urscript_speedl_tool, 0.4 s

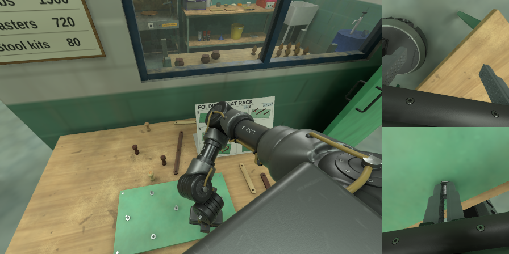R 52 731 167, 0 100 -1, 99 0 -12, 6. L -530 605 -77, 0 100 0, -63 0 78, 110. Base. Camera 767, 0 72 69, 100 0 0

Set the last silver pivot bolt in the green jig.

speedl(in_tool([0.000, 0.000, 0.000, 0.00, 0.01, 0.02]), a=5) # right
rq_move(209) # right
speedl(in_tool([0.000, 0.000, 0.000, 0.00, 0.00, 0.00]), a=5) # left
rq_move(0) # left
set_base([0.000, 0.000, 0.000])
